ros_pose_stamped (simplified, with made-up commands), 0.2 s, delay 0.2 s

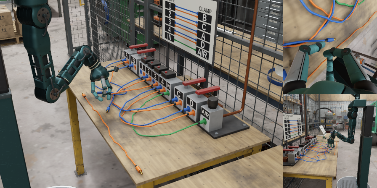R 353 29 879, 0 -55 -84, -86 -43 27, 20, tips 0 -24 155, -10 -6 134, -17 10 153. Base. Camera -87 -1374 1605, 37 82 -44, 91 -42 -2
pose: {position: {x: 0.3529, y: 0.0286, z: 0.8787}, orientation: {x: 0.832, y: -0.476, z: 0.144, w: 0.246}}
gripper: {position: 0.0196}
thumb: {thumb_x: 0.0000, thumb_y: -0.0238, thumb_z: 0.1547}
index: {index_x: -0.0096, index_y: -0.0056, index_z: 0.1339}
middle: {middle_x: -0.0168, middle_y: 0.0097, middle_z: 0.1528}
base: {forward: 0.0000, left: 0.0000, turn_left: 0.000}

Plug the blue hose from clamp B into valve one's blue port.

pose: {position: {x: 0.3531, y: 0.0349, z: 0.8691}, orientation: {x: 0.832, y: -0.477, z: 0.142, w: 0.247}}
gripper: {position: 0.0195}
thumb: {thumb_x: 0.0000, thumb_y: -0.0244, thumb_z: 0.1541}
index: {index_x: -0.0097, index_y: -0.0056, index_z: 0.1346}
middle: {middle_x: -0.0168, middle_y: 0.0097, middle_z: 0.1529}
